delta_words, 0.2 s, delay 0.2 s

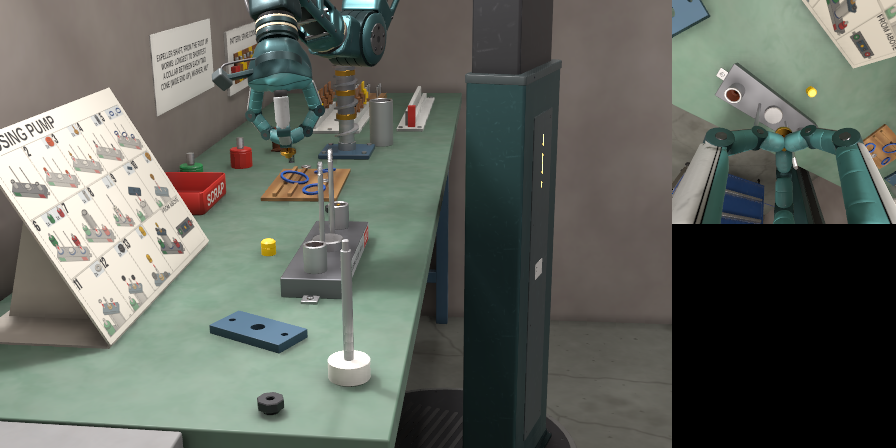R -80 280 1318, 4 99 15, -2 -15 99, 1, tips 0 -9 136, 8 4 136, -8 5 136. Base. Camera 477, -1 29 96, 100 3 0

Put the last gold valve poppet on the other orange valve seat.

R right 32 down 53 near 71 tipnear 6 tipleft 2 close 1t500504497i494497496m506497496 B500500500
